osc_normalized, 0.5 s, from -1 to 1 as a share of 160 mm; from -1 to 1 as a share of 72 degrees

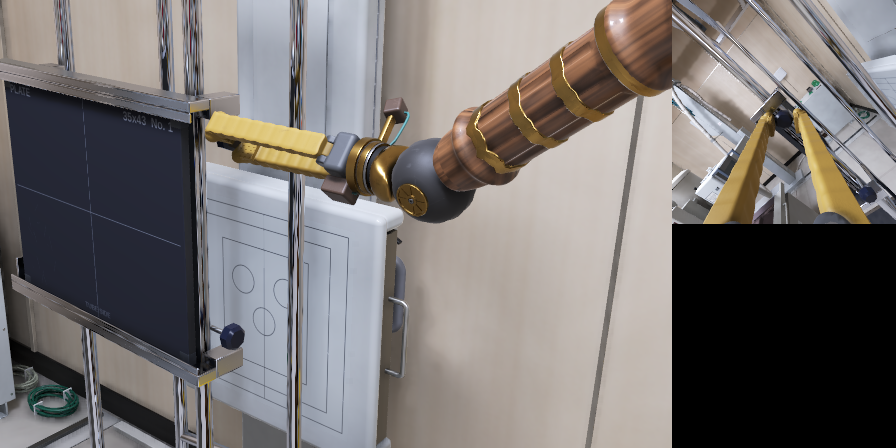R 740 492 1333, 73 68 -2, 52 -58 -62, 39. Camera -338 512 1584, 94 -14 -33, -14 -99 3

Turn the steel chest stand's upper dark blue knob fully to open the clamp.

[0.002, -0.003, 0.002, -0.192, -0.183, -0.004, 0.64]
